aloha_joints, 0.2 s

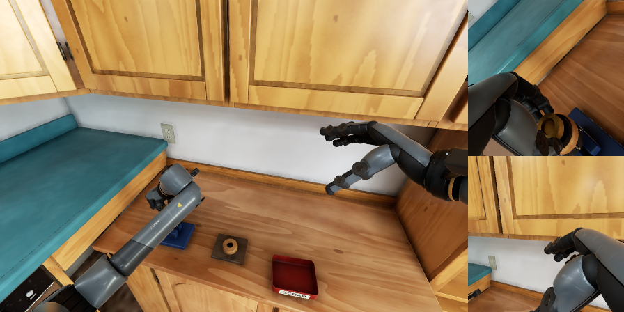R joints 31 59 -2 128 -108 56 -124, 480 -46 514, 19 75 -64, 92 9 38, 96, tips 17 -13 122, 29 106 123, 6 107 125, -18 107 121. L joints 14 34 -13 99 0 -106 92, 540 420 158, 1 -1 -100, -17 -99 0, 32, tips 17 -22 124, 26 -71 125, 6 -70 124, -13 -42 57. Torso joints 690. Base. Camera 136 28 722, 79 26 -56, 31 -95 0
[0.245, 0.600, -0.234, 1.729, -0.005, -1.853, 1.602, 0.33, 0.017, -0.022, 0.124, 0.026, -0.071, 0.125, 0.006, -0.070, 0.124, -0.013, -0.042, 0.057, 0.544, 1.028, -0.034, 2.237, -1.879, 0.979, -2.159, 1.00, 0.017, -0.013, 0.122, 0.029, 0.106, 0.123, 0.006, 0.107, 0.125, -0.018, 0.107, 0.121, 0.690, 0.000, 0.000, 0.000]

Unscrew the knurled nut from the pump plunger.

[0.216, 0.628, -0.235, 1.767, 0.015, -1.805, 1.524, 0.36, 0.017, -0.021, 0.124, 0.026, -0.073, 0.125, 0.006, -0.072, 0.124, -0.013, -0.041, 0.058, 0.543, 1.029, -0.032, 2.241, -1.879, 0.980, -2.156, 1.00, 0.017, -0.013, 0.122, 0.029, 0.106, 0.124, 0.006, 0.107, 0.125, -0.018, 0.107, 0.121, 0.690, 0.000, 0.000, 0.000]
